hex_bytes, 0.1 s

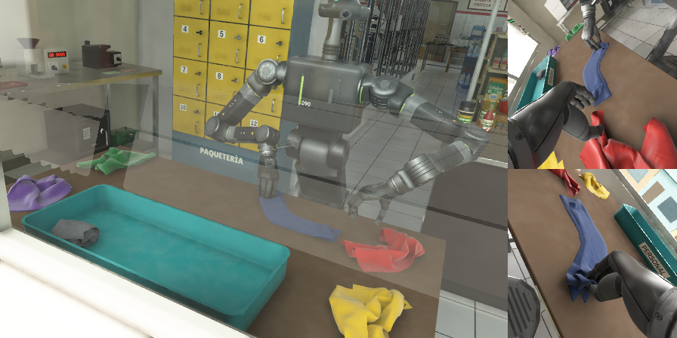R 119 645 1338, 1 100 -4, 8 -4 -100, 0, tips 13 35 125, 22 51 126, 1 50 125, -13 47 122, -28 49 110. L 390 565 1075, -5 100 2, 89 5 -45, 49, tips 15 -15 124, 21 -79 126, 4 -79 126, -12 -79 121, -27 -82 109. Base. Camera 1463, 3 38 92, 100 -9 0

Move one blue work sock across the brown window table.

8068017EE800800800FFF8008008008008008008008008008008008008008008008008008008008008007BE800800800800800800800800800800800800800800800800800800
